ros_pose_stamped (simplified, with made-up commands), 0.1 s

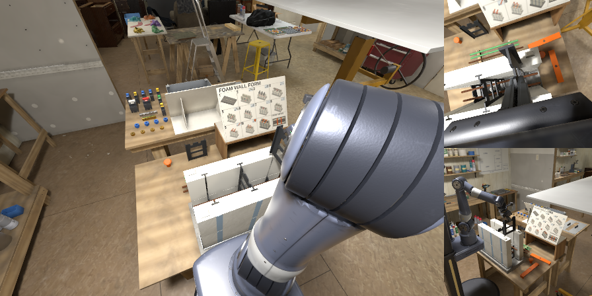R 351 -253 481, 46 0 -89, 2 -100 0, 4. Base. Head -20 47. Camera 15 125 920, 64 -24 -73, -35 -94 0
pose: {position: {x: 0.3505, y: -0.2529, z: 0.4808}, orientation: {x: -0.972, y: -0.008, z: -0.235, w: 0.001}}
gripper: {position: 0.0035}
base: {forward: 0.0000, left: 0.0000, turn_left: 0.000}
head: {pan: -0.355, tilt: 0.819}

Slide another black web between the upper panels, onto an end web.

pose: {position: {x: 0.3484, y: -0.2531, z: 0.4766}, orientation: {x: -0.972, y: -0.008, z: -0.235, w: 0.002}}
gripper: {position: 0.0000}
base: {forward: -0.0002, left: 0.0000, turn_left: 0.000}
